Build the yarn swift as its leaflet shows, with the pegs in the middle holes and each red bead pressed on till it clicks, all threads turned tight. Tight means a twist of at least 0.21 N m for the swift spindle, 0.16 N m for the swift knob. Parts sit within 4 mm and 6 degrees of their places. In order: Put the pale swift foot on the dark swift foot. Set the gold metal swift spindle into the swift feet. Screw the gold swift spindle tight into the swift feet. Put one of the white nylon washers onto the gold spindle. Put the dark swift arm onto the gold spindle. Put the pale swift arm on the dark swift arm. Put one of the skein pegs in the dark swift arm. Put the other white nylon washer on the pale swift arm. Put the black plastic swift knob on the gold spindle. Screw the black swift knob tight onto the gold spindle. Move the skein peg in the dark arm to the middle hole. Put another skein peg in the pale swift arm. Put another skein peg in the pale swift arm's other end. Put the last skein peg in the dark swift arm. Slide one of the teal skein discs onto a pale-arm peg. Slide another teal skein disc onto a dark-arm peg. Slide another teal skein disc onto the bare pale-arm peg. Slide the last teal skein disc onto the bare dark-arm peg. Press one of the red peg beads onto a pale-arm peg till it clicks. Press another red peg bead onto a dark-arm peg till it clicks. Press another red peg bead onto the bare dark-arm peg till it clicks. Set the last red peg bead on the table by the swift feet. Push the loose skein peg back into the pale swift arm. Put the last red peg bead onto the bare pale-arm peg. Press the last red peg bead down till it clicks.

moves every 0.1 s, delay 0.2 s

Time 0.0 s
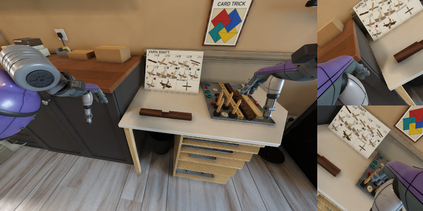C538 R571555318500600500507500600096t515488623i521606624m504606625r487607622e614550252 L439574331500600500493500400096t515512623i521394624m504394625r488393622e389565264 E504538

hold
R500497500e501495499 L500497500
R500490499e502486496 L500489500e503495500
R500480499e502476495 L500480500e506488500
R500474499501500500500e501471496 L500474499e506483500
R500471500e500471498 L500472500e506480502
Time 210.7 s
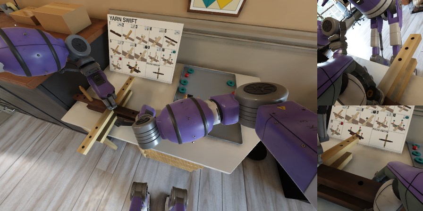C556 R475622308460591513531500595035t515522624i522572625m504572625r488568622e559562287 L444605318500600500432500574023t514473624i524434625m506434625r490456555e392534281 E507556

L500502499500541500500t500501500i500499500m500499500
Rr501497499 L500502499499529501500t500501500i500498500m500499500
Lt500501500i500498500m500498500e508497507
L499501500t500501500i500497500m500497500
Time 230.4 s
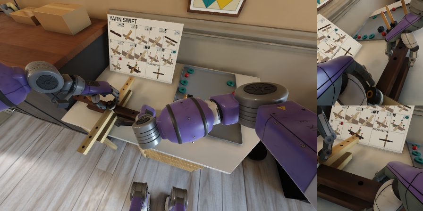C556 R475622308460591513531500595035t514522624i521572625m504572625r488568622e559562287 L444606317499600499423499436039t515480624i523427625m506426626r490459566e375534254 E507556

L500500501500458500500
L500500502501453500500
L500500501501447500500e518507538
L500499501501443500500
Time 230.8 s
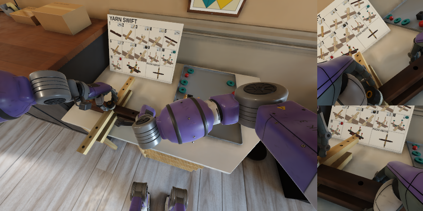C556 R475622308460591513531500595035t514522624i521572625m504572625r488568622e559562287 L444606317500600499469499405039t515480624i523427625m506426626r490459566e376535255 E507556

L499499501500443501500
L500500500499442501500e539512551
L500501500499442502500t500495500i500505500m500506500
L500500500499442502500t500489500i500510500m500512500e539511538
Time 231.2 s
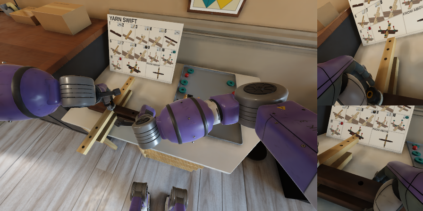C556 R475622308460591513531500595035t514522624i521572625m504572625r488568622e559562287 L444605318501600500545500411039t515480624i523427625m506426626r490459566e385539272 E507556

L500501499499454501500t500494500i500506500m500506499e529503526
L500499500499476501500t500491498i500503499m500504498r500500499
Lt503479493i499507497m499510495r500500497
L500500499t504470489i498512496m499515494
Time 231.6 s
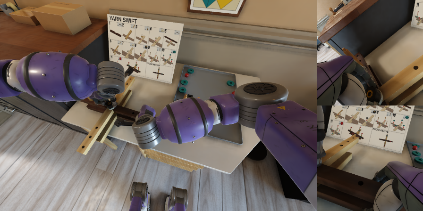C556 R475622307460591513531500595035t514522624i521572625m504572625r488568622e559562287 L444605318501600501594500466027t515475625i524433626m507432626r490459566e399543286 E507556

L500500500500512500500t503478492i498510497m499512495r500500497
L500501500500534500500t502475492i498512497m499514495r500500497
L499501500500551500500t501477492e471489474
L500502499500557500500t501475492r500500497
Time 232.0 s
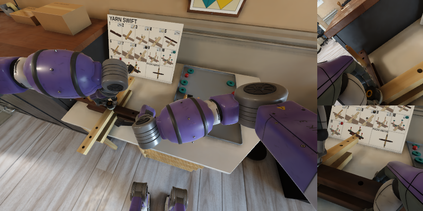C556 R475622308460591513531500595035t514522624i521572625m504572625r488568622e559562287 L444606318500600500594500467024t516472624i523433625m506432625r490459563e399542287 E507556

L500502500500557500500t502471489i499513496m500514494r500499497
L500502500500559500500t502468487i499515495m500516493
L499502500500558500500t502466486i499516495m500517493r500499497
L499502500500555499500i498515495
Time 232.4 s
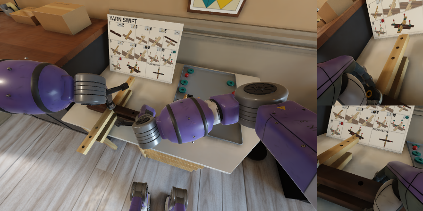C556 R475622308460591513531500595035t514522624i521572625m504572625r488568622e559562287 L445606318500600500546500411024t516472624i523434625m505433625r490459559e386538274 E507556

Rt499521494r500497499 L499502500499552499500r500499498
L500502500500544499500
L500502500500540499500
L499502501500537499500
